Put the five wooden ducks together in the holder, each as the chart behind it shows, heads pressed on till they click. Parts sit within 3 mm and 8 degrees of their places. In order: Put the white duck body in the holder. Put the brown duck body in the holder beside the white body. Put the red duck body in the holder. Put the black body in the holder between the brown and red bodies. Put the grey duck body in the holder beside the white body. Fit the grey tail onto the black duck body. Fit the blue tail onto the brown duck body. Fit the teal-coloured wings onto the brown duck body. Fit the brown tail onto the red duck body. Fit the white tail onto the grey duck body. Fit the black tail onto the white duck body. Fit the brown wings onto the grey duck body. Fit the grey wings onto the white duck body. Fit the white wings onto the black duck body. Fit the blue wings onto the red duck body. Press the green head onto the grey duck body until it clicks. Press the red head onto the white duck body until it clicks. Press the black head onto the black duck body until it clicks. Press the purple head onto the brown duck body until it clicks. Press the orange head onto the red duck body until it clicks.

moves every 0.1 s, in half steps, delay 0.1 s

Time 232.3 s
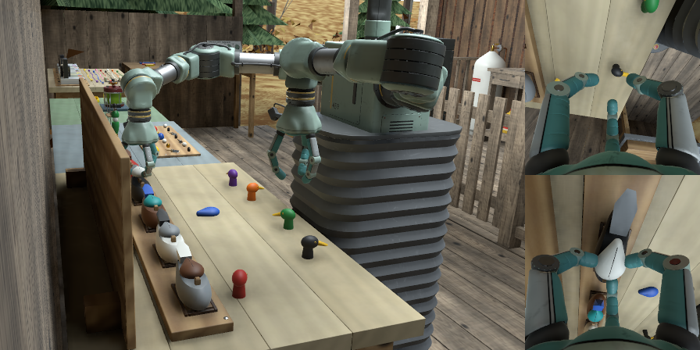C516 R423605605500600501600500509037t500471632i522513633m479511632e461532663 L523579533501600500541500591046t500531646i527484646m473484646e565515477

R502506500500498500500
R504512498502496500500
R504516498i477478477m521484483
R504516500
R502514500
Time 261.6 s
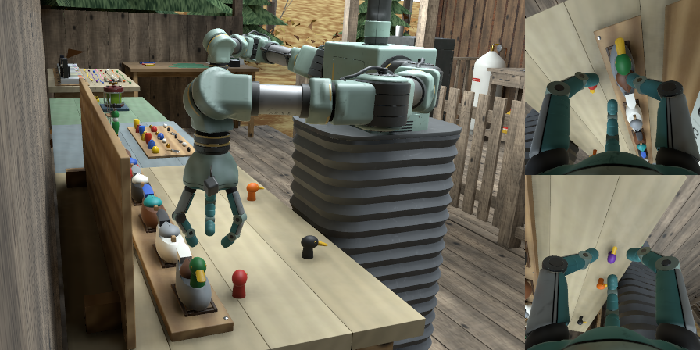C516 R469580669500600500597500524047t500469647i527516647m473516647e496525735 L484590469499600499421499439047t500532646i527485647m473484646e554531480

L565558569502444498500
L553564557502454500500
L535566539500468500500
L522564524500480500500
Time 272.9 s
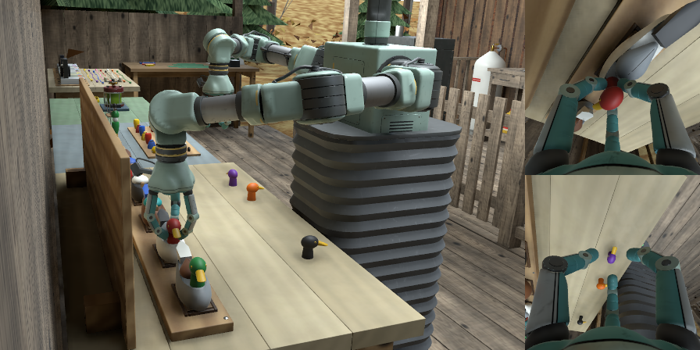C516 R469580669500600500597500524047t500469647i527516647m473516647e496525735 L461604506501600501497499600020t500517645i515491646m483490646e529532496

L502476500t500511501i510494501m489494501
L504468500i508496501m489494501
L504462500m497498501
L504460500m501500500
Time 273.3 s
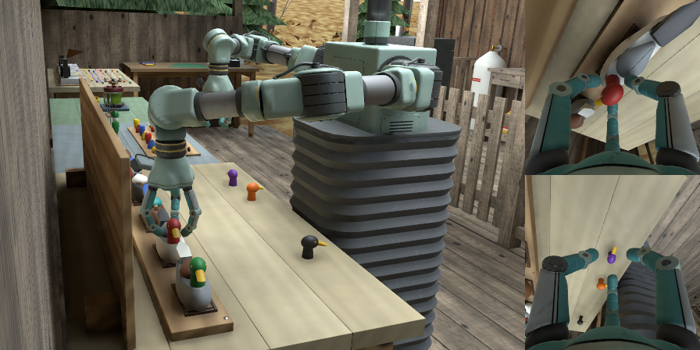C516 R469580669500600500597500524047t500469647i527516647m473516647e496525735 L460601506501600501497499600043t500529646i525486646m473485646e529531496

L504452500
L504446500t500502500i502499500m501500500
L508446498500498500500
L514456496500496500500
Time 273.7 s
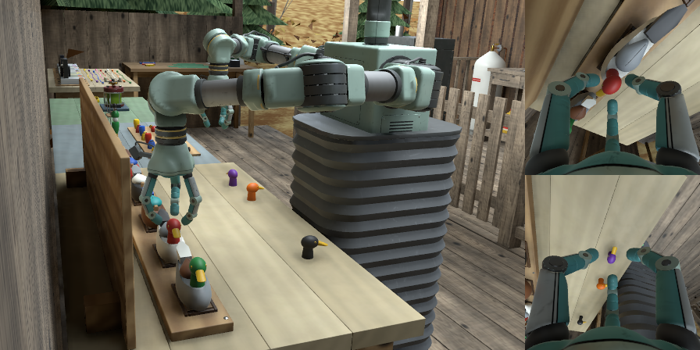C516 R469580669500600500597500524047t500469647i527516647m473516647e496525735 L460595506501600501497499600044t500530646i526485646m473484646e530526496

L528464492500490500500
L548472489500482500500e539496469
L578478481500468500500e565498449
L610484474500454500500
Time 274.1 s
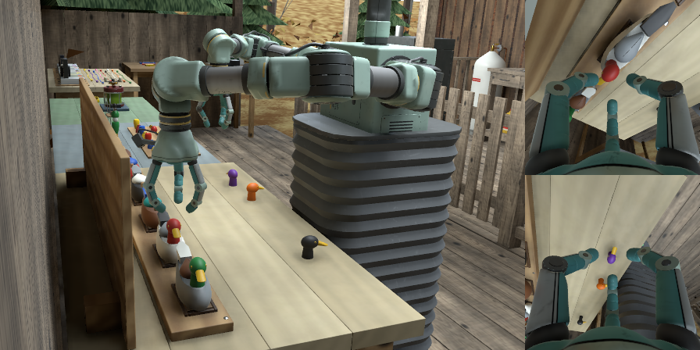C516 R469580670500600500597500524047t500469647i527516647m473516647e496525735 L464588505501600501493499600047t500531646i527484646m473484646e533523493

L637494468500442500500
L653500465500436502500
L661506465500434500500
L663510463500432500500
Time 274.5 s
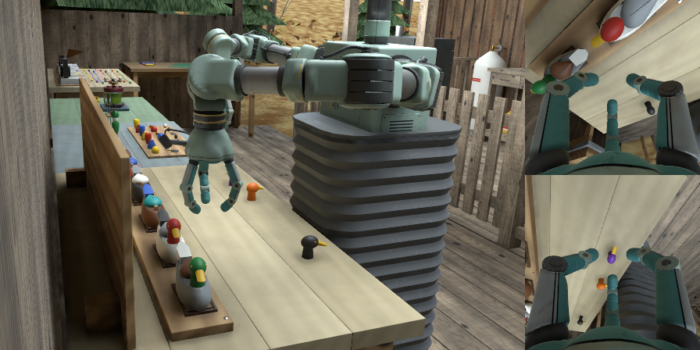C516 R469580669500600500597500524047t500469647i527516647m473516647e496525735 L482587501500600501466500594047t500531646i527484646m473484646e550523482

L663510465500432500500
L663512465500430500500
L663510465500432498500
L663510465500432498500
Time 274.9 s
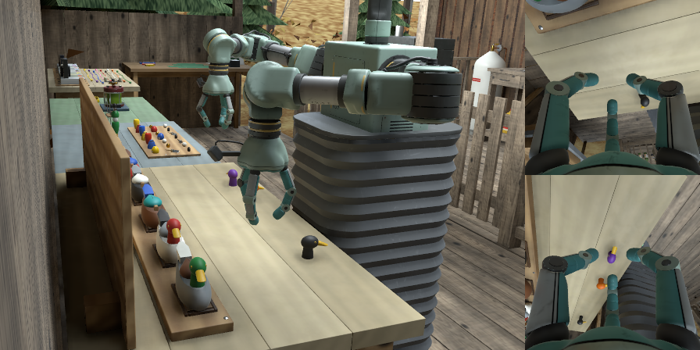C516 R469580669500600500597500524047t500469647i527516647m473516647e496525735 L507589495499600500434499575047t500531646i527484646m473484646e575527473

L659510465500434498500
L651510467500436498500
L634508472500442498500
L612506476500452498500
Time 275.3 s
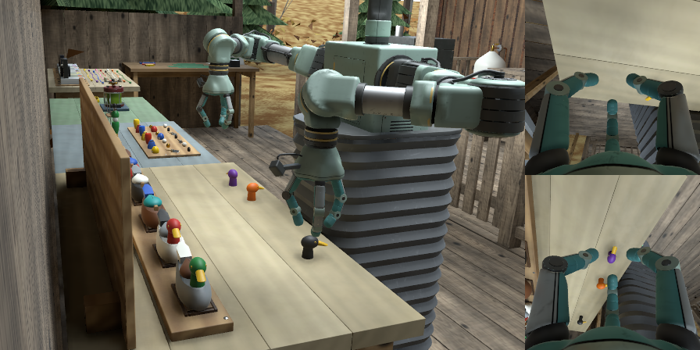C516 R469580669500600500597500524047t500469647i527516647m473516647e496525735 L530590489499600500413500550047t500531646i527484646m473484646e601531471

L574504485500468500500
L540500493
hold
L504498500
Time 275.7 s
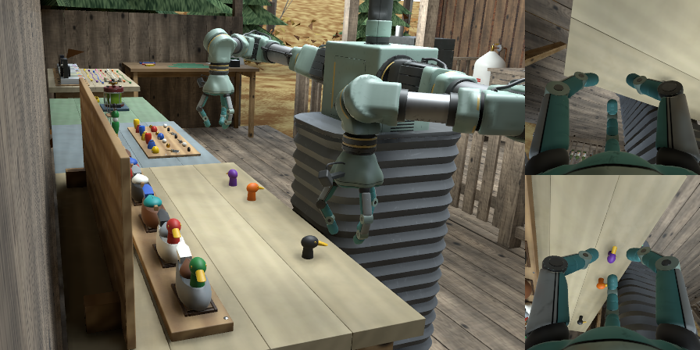C516 R470579669500600500597500524047t500469647i527516647m473516647e495525734 L547592485500600500403499526047t500531646i527484646m473484646e616533474

hold
hold
B500496500
B500487500
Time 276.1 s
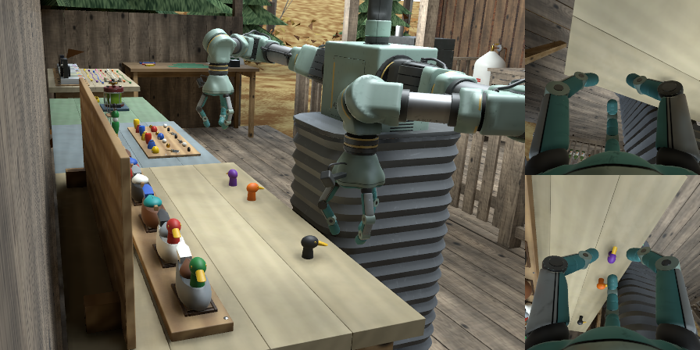C516 R469580669500600500597500524047t500469647i527516647m473516647e495525734 L547592485500600500403500525047t500531646i527484646m473484646e617533474

B500473500
B499459500
B499448500
B499441499
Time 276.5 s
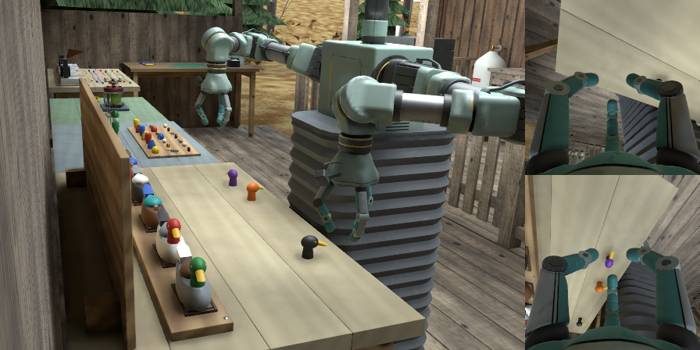C516 R466579677500600501597500525047t500469647i527516647m473516647e492525744 L544593493500600501403499525047t500531646i527484646m473484646e613533483

B499440499
B499444500
B500452500
B500462500
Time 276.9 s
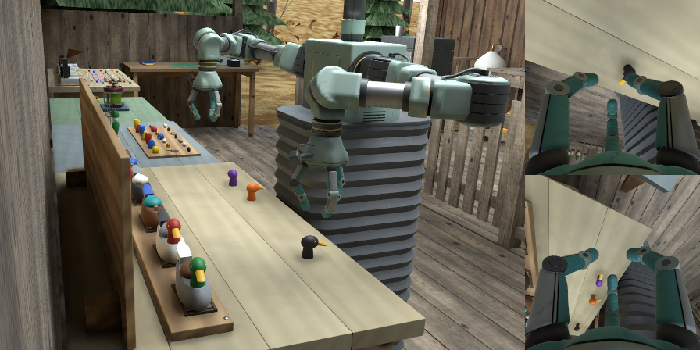C516 R457580702500600499597500524047t500469647i527516647m473516647e484525766 L534591518500600500403500525047t500531646i527484646m473484646e605533506

B500476500
hold
hold
hold
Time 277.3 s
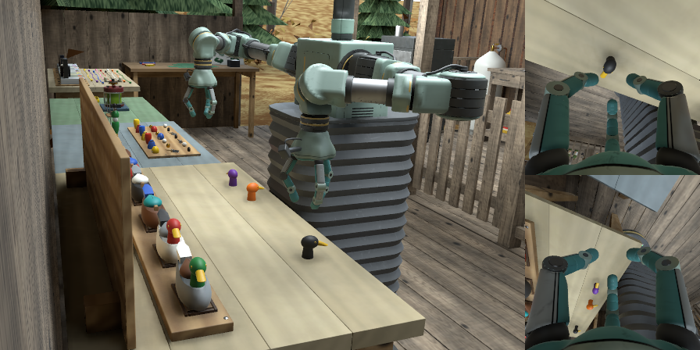C516 R453580712500600499597500524047t500469647i527516647m473516647e479525776 L530591528500600500403500525047t500531646i527484646m473484646e601533517

hold
hold
hold
hold
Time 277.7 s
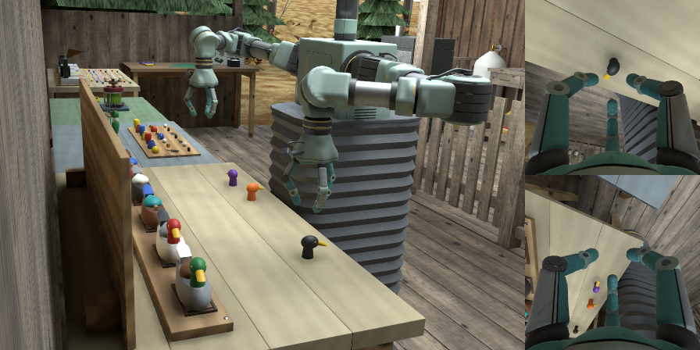C516 R454579710500600500597500524047t500469647i527516647m473516647e480525776 L531592526500600500403500525047t500531646i527484646m473484646e601533516

hold
hold
L504504498
L504528500
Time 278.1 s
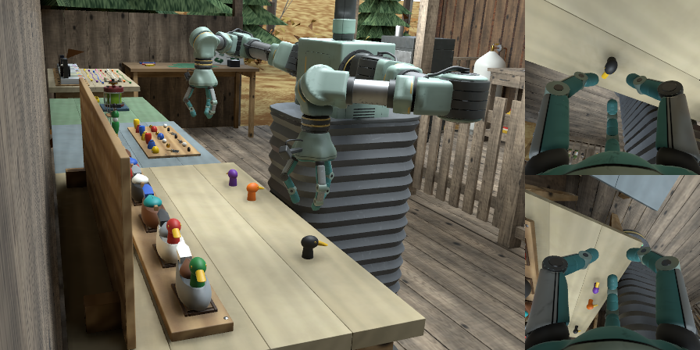C516 R453580712500600500597500524047t500469647i527516647m473516647e480525777 L531592527500600500403500525047t500531646i527484646m473484646e601533516

L504554500
L504578500
L502584500
L504564500
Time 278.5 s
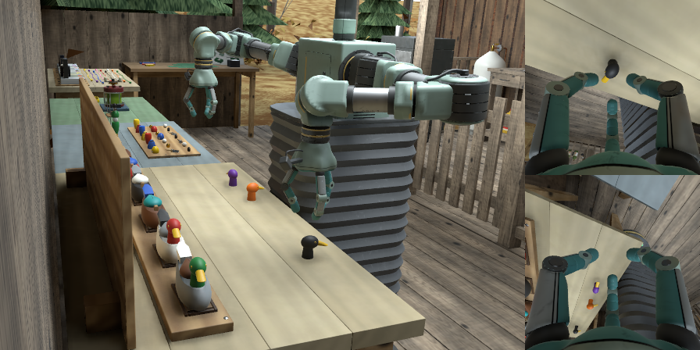C516 R453580711500600500597500524047t500469647i527516647m473516647e480525776 L531598527500600500403500525047t500531646i527484646m473484646e601534516

hold
hold
hold
hold
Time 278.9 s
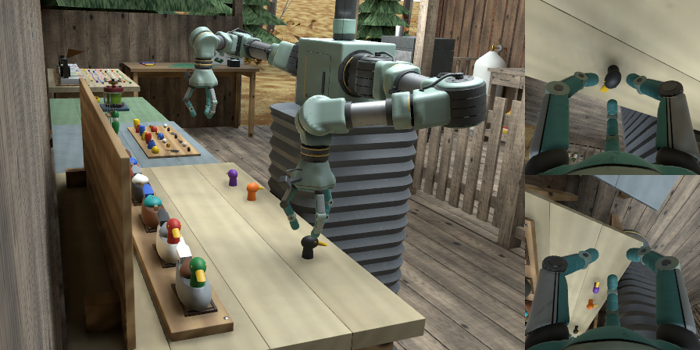C516 R453580711500600500597500524047t500469647i527516647m473516647e480525776 L532607527500600500403500525047t500531646i527484646m473484646e600535516

hold
hold
L500498502
L498498502
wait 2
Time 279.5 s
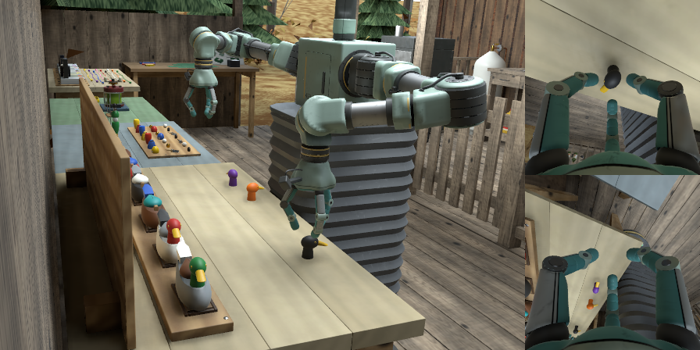C516 R453580711500600500597500524047t500469647i527516647m473516647e480525776 L531607527500600500403500525047t500531646i527484646m473484646e600535516

hold
hold
L504516502
L504534504
L504554504
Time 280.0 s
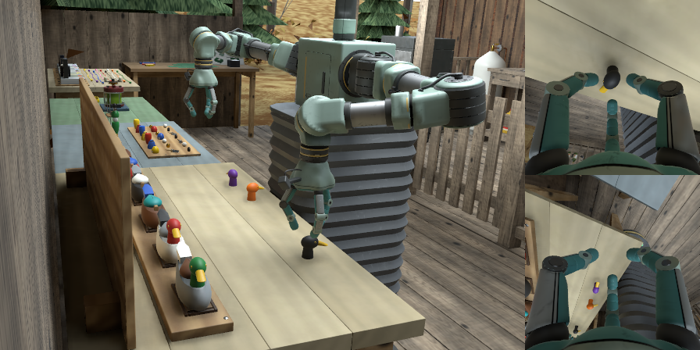C516 R453580711500600500597500524047t500469647i527516647m473516647e480525776 L531607527500600500403500525047t500531646i527484646m473484646e600535516

L502560502
L502554500
L502542500
L502524502
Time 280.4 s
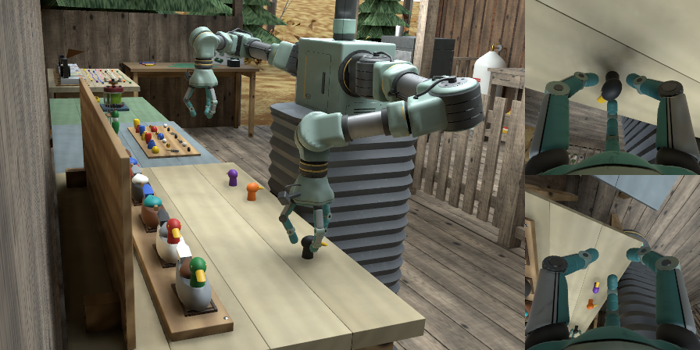C516 R453580711500600500597500524047t500469647i527516647m473516647e480525776 L531616527500600500403500525047t500531646i527484646m473484646e598536515

hold
hold
Lt500497500i497502500m503502500
Lt500496500i496502500m504503500
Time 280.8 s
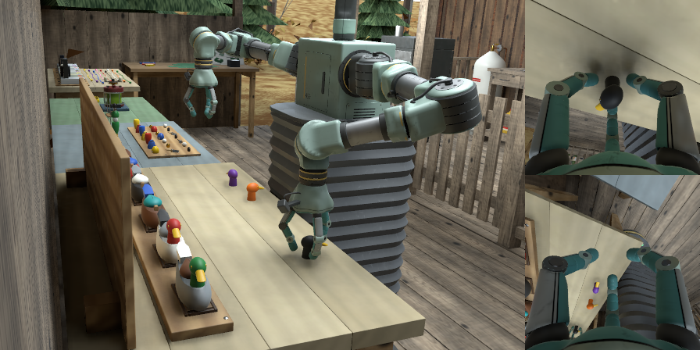C516 R453580711500600500597500524047t500469647i527516647m473516647e480525776 L531619527500600500403500525047t500531646i527484646m473484646e597537515

L502498500t500496500i496502500
Lt500496500i496502500m504502500
Lt500496500i496502500m504502500
Lt500496500i496502500m504502500
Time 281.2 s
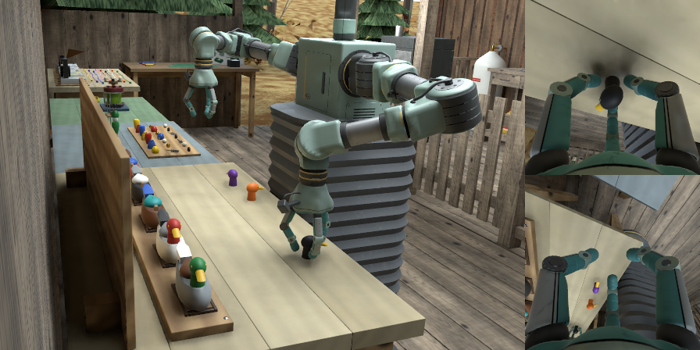C516 R453580711500600500597500524047t500469647i527516647m473516647e480525776 L531620527500600500403500525038t500527646i523487646m477487646e597537515

Lt500496500i496502500m504502500
Lt500496500i496502500m504502500
Lt500496500i496502500m504502500
Lt500496500i496502500m504503500
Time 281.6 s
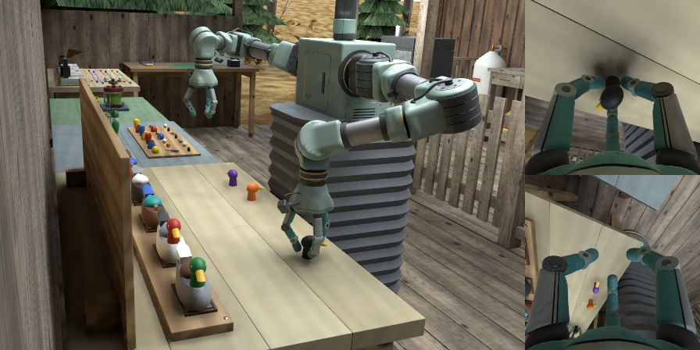C516 R453580711500600500597500524047t500469647i527516647m473516647e480525776 L531620527500600500403500525027t500522646i519489647m482489646e597537515

Lt500496500i496503500m504503500
Lt500496500i496503500m504503500
Lt500499500i498501499m502501499
Lt500495498i493504496m507504496
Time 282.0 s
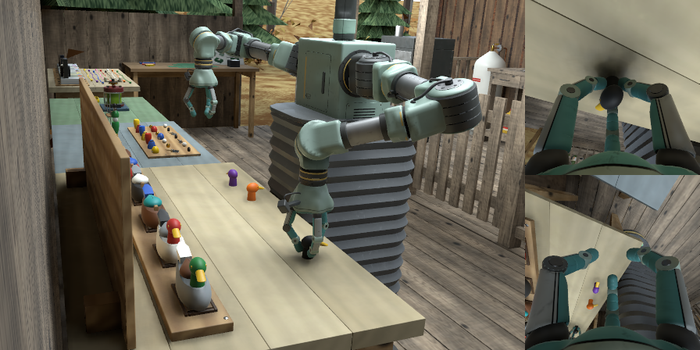C516 R453580711500600500597500524047t500469647i527516647m473516647e480525776 L531620527500600500403500525020t500518647i516491647m485491647e597537515

Lt500491496i488507493m512507493
Lt500490494i487508492m514508492
L502498502t500490495i487507493m513507493
hold
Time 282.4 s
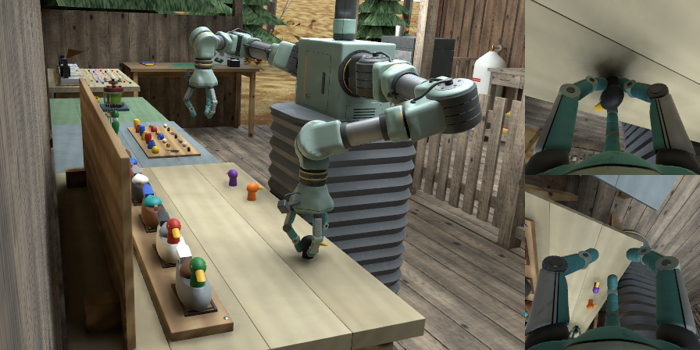C516 R453580711500600500597500524047t500469647i527516647m473516647e480525776 L531620527500600500403500525017t500517646i515492646m486492646e597537515

hold
L502488502
L502478502
L498468502500502500500
L492464506500504500500
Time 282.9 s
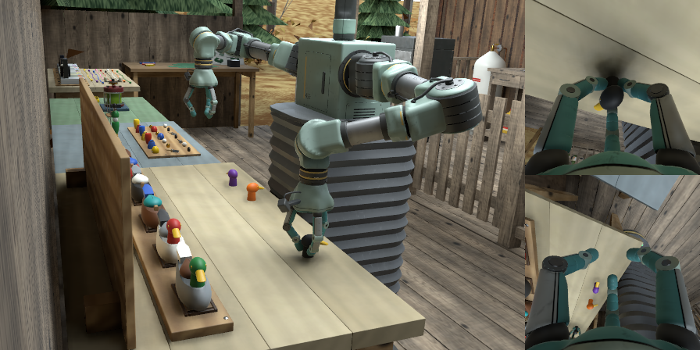C516 R453580711500600500597500524047t500469647i527516647m473516647e480525776 L531619527500600500403500525017t500517646i515492646m486492646e597537515

L478462516500510500500
L460458527500516500500i487506494m511508494
L429458547500526500500
L403458562500536500500e380488482
